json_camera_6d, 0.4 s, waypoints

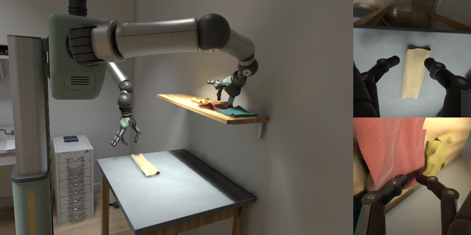R 205 -78 1158, -30 51 81, -36 -84 40, 12, tips 0 -16 145, 23 102 129, 0 14 146, -23 103 129. L -261 137 1430, 10 97 21, 87 -19 45, 40, tips 0 30 145, 23 -100 132, 0 -28 147, -23 -100 131. Base. Camera 560, 7 -97 -22
{"right": {"position": [0.205, -0.078, 1.158], "rotation": [-0.882, 0.173, -0.438, -0.362, -0.843, 0.397], "gripper": 0.012, "thumb": [0.000, -0.016, 0.145], "index": [0.023, 0.102, 0.129], "middle": [0.000, 0.014, 0.146], "ring": [-0.023, 0.103, 0.129]}, "left": {"position": [-0.261, 0.137, 1.430], "rotation": [-0.481, -0.137, 0.866, 0.870, -0.192, 0.453], "gripper": 0.040, "thumb": [0.000, 0.030, 0.145], "index": [0.023, -0.100, 0.132], "middle": [0.000, -0.028, 0.147], "ring": [-0.023, -0.100, 0.131]}, "base": [0.000, 0.000, 0.000]}

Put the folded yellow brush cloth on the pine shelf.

{"right": {"position": [0.203, -0.063, 1.164], "rotation": [-0.878, 0.182, -0.443, -0.372, -0.842, 0.391], "gripper": 0.013, "thumb": [0.000, -0.016, 0.145], "index": [0.023, 0.103, 0.129], "middle": [0.000, 0.014, 0.146], "ring": [-0.023, 0.103, 0.129]}, "left": {"position": [-0.261, 0.137, 1.430], "rotation": [-0.481, -0.137, 0.866, 0.870, -0.192, 0.453], "gripper": 0.040, "thumb": [0.000, 0.030, 0.145], "index": [0.023, -0.103, 0.128], "middle": [0.000, -0.028, 0.147], "ring": [-0.023, -0.103, 0.128]}, "base": [0.000, 0.000, 0.000]}
